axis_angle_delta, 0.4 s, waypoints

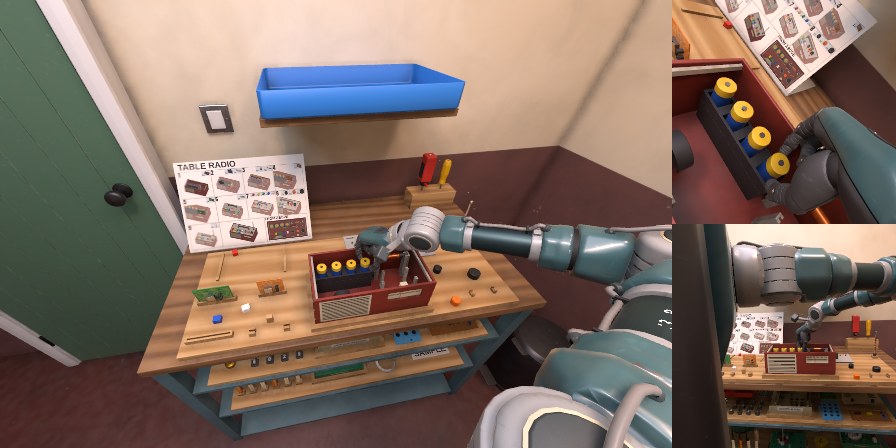R 476 -350 115, 8 7 -99, 98 15 9, 18, tips 16 24 124, 15 69 125, 7 44 69, -10 40 59, -21 40 54. Base. Head -31 40. Camera 125 -49 629, 66 -39 -64, -51 -86 0

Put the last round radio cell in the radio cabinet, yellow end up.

position: 0.0 0.0 2.9; gripper: 1.9; thumb: 0.0 0.0 0.0; index: 0.0 0.2 0.0; middle: 0.0 0.0 0.3; ring: 0.0 0.0 0.3; little: 0.0 -0.1 0.3
base: 0.0 0.0 0.0
